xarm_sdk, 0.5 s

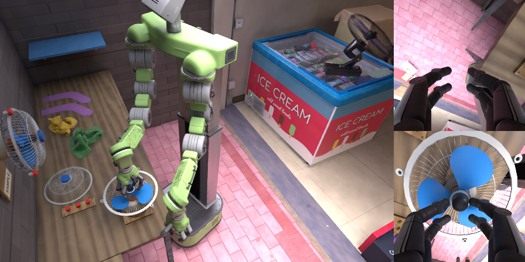R 447 141 182, 0 -1 -100, -99 -11 0, 36, tips 18 -26 147, 18 26 146, -18 26 146, -18 -26 146. L 410 424 125, 0 -1 -100, 13 -99 1, 30, tips 18 23 147, 18 -23 147, -18 -23 146, -18 23 147. Base. Camera 717 860 1196, -51 -53 -68, -72 69 0
right.set_servo_cartesian([447.4, 141.1, 181.5, -179.8, -0.4, -83.8])
right.set_gripper_position(241)
right.move_thumb(18.0, -25.9, 146.5)
right.move_index(18.4, 25.9, 146.4)
right.move_middle(-18.4, 25.8, 146.5)
right.move_ring(-18.4, -25.7, 146.5)
left.set_servo_cartesian([409.5, 423.8, 124.5, 179.7, 0.2, 7.5])
left.set_gripper_position(201)
left.move_thumb(18.4, 23.0, 146.6)
left.move_index(18.4, -22.9, 146.7)
left.move_middle(-18.4, -22.7, 146.2)
left.move_ring(-18.4, 22.9, 146.8)
base.move(0.0, 0.0, 0.0)

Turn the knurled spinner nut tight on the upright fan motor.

right.set_servo_cartesian([429.7, 131.9, 182.0, -180.2, 0.0, -20.4])
right.move_thumb(18.1, -25.0, 146.8)
right.move_index(18.4, 26.6, 146.4)
right.move_middle(-18.4, 25.8, 146.4)
right.move_ring(-18.4, -25.5, 146.5)
left.set_servo_cartesian([409.6, 423.6, 124.7, 179.7, 0.2, 7.5])
left.set_gripper_position(203)
left.move_thumb(18.4, 23.2, 147.0)
left.move_index(18.4, -23.2, 146.8)
left.move_middle(-18.4, -23.0, 146.7)
left.move_ring(-18.4, 23.1, 147.1)
base.move(-0.1, 0.0, 0.0)
